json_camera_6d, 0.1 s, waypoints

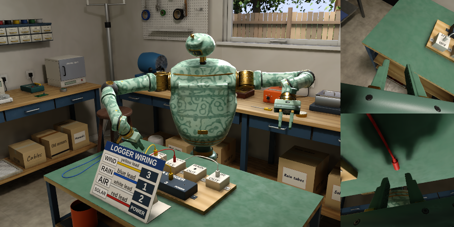R -160 174 1693, 39 61 69, -79 -16 59, 32. L 505 54 1435, -24 88 -40, -93 -9 36, 32. Base. Camera 1603, -3 -95 -30
{"right": {"position": [-0.160, 0.174, 1.693], "rotation": [-0.469, 0.776, -0.423, -0.792, -0.157, 0.590], "gripper": 0.032}, "left": {"position": [0.505, 0.054, 1.435], "rotation": [-0.276, -0.461, -0.843, -0.930, -0.095, 0.356], "gripper": 0.032}, "base": [0.000, 0.000, 0.000]}

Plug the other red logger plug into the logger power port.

{"right": {"position": [-0.158, 0.201, 1.705], "rotation": [-0.454, 0.812, -0.367, -0.782, -0.165, 0.602], "gripper": 0.032}, "left": {"position": [0.505, 0.054, 1.434], "rotation": [-0.276, -0.461, -0.843, -0.930, -0.095, 0.356], "gripper": 0.032}, "base": [0.000, 0.000, 0.000]}
